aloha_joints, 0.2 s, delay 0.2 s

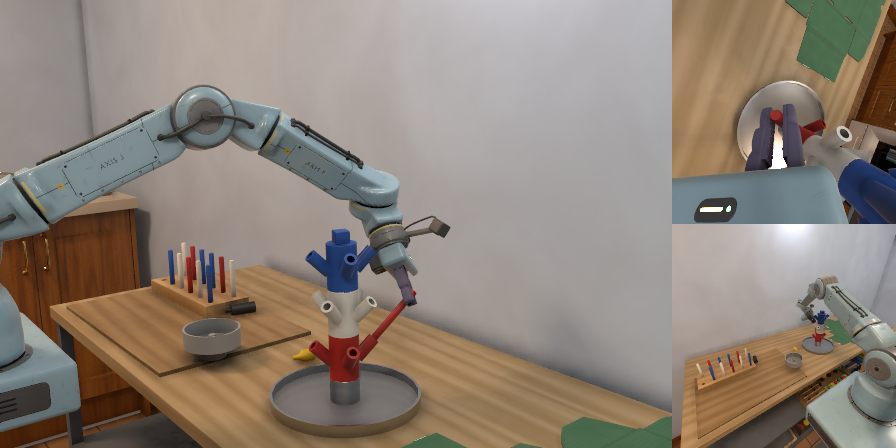R joints 13 60 -8 64 -56 70 -146, 664 -310 171, -14 -60 -78, -73 -48 50, 10. Torso joints 583. Base. Camera -105 -1153 521, 58 79 -20, 80 -60 -3
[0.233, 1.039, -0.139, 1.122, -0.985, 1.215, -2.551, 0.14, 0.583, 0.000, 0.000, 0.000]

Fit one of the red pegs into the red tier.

[0.225, 1.027, -0.142, 1.217, -0.986, 1.150, -2.472, 0.00, 0.583, 0.000, 0.000, 0.000]
